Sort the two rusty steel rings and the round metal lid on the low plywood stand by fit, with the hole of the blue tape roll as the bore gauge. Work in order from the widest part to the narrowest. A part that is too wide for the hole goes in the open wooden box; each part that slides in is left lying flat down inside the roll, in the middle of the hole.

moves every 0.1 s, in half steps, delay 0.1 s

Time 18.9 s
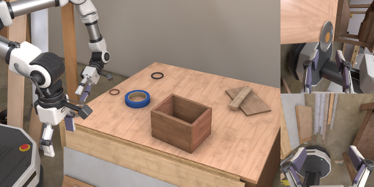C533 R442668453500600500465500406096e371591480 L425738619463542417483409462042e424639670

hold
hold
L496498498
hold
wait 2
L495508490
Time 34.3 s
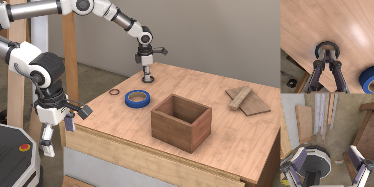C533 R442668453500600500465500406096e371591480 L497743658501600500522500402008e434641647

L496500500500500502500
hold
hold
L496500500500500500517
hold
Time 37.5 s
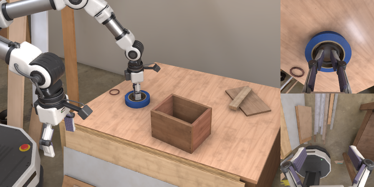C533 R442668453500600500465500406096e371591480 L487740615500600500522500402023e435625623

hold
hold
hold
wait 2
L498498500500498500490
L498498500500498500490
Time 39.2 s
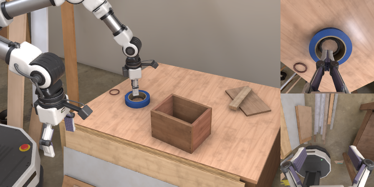C533 R442668453500600500465500406096e371591480 L484734617500600500521500402000e433621625

L414488561500512500500
L410496564500510500500
L414498559500510502500
L427498549502510502500
L448498535
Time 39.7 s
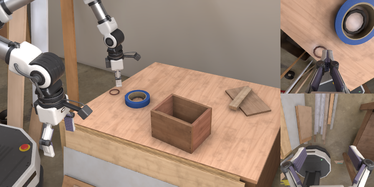C533 R442667453500600500465500406096e371591480 L463732632501600499512499401000e425610650

L473498518502504500500
hold
hold
hold
hold
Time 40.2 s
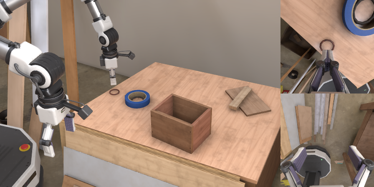C533 R442668453500600500465500406096e371591480 L460732634500600500510500400000e423609654

hold
L498498502
hold
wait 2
L498512500
L498526502
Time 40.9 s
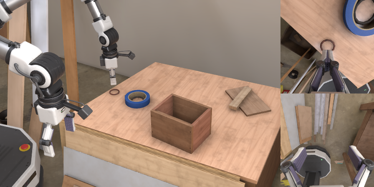C533 R442668453500600500465500406096e371591480 L460732635500600500510500400000e424610654

L498536502
L498536500
L498530500500500500500
L500522500
L498518500
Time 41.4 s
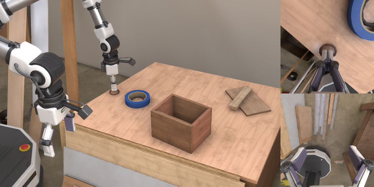C533 R442668453500600500465500406096e371591480 L460740635500600500510500401000e427615651

L498514500
hold
L498502500
hold
L498500500
hold
L498500500500498500514
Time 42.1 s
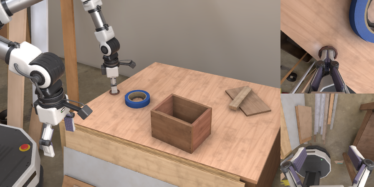C533 R442668453500600500465500406096e371591480 L460743635500600500510500400000e428617649

hold
L498500500500500500500
hold
L498498500
L498494500
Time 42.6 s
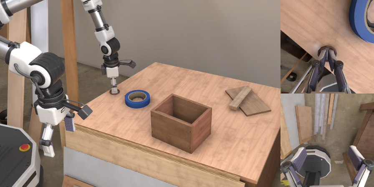C533 R442668453500600500465500406096e371591480 L460743635500600500510500401011e428617649

L498482500
L500468498
L513460487
L534458472
L555460457
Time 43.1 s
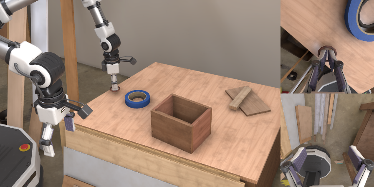C533 R442667454500600500465500406096e371591480 L462737634500600500510500401011e427614650

L569466448
L578478443
L580488441
L572494444
L559496454
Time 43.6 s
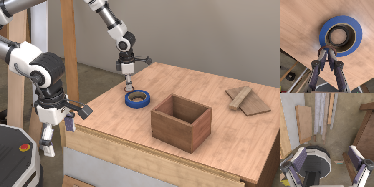C533 R442668453500600500465500406096e371591480 L481732619499600500510500401011e432616629

L538498470
L517498487
hold
hold
hold
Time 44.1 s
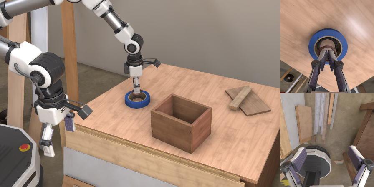C533 R442668453500600500465500406096e371591480 L486732615500600500510500401011e433620625

L500512500
L500526498
L500538498
L498536500
L498530500
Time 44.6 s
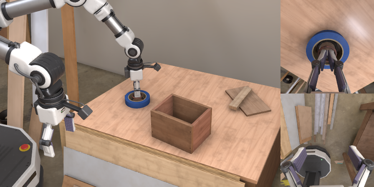C533 R442668453500600500465500406096e371591480 L487737615500600500510500401011e434623624

L498522500
hold
hold
hold
L498498500
hold
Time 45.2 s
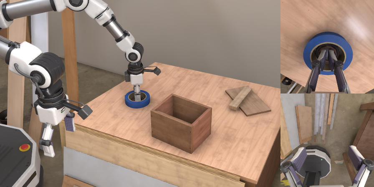C533 R442668453500600500465500406096e371591480 L487741615500600500510500401011e435627623

hold
hold
L500498498
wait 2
L498498500
L498498500500500500493
L498498500500500500493
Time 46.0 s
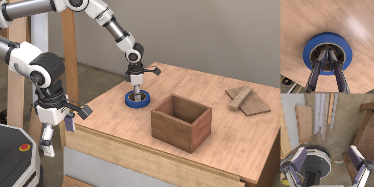C533 R442668453500600500465500406096e371591480 L487742615500600500510500401011e435628623

L498498500500500498494
L498498500500500498495
hold
hold
L498496500
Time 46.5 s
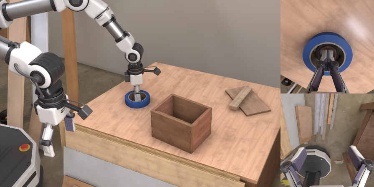C533 R442668453500600500465500406096e371591480 L487742615501600500510500401000e435627623

L498488500
L498476500
L498456500
L498438500
L498426500
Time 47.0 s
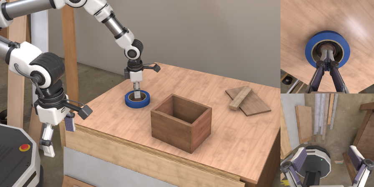C533 R442668453500600500465500406096e371591480 L487736615501600500510500401000e434624624

L498428500500500500540
L498444502500500502540
L500460500500500502540
L498480500502500500540
L498492500502500500540
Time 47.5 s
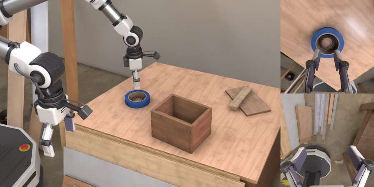C533 R442668453500600500465500406096e371591480 L487723615500600499510499401046e431613626

L498498500500500500540
L500498500500500500536
hold
hold
hold
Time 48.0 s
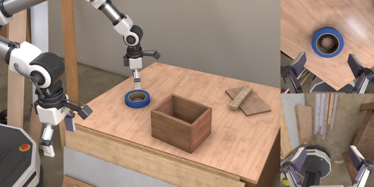C533 R442668453500600500465500406096e371591480 L487723615500600500510500401096e431613626

hold
hold
hold
hold
hold
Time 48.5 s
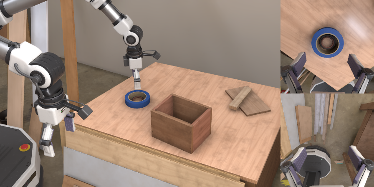C533 R442668453500600500465500406096e371591480 L487723615500600500510500401096e431613626

hold
hold
hold
hold
hold
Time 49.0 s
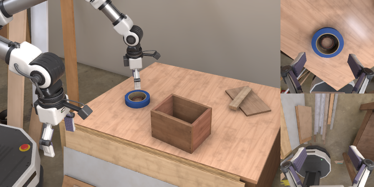C533 R442668453500600500465500406096e371591480 L487723615500600500510500401096e431613626

done
